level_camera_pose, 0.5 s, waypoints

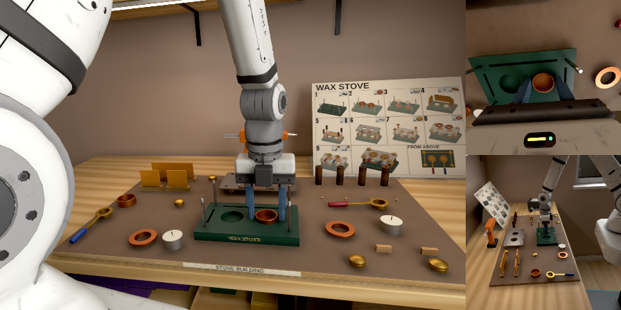R 51 286 505, 0 100 0, 98 0 -19, 50. Base. Camera 329, -2 30 95, 100 6 0
R513571376500600500598500481050 B500500500

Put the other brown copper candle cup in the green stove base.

R511566377500600500598500481054
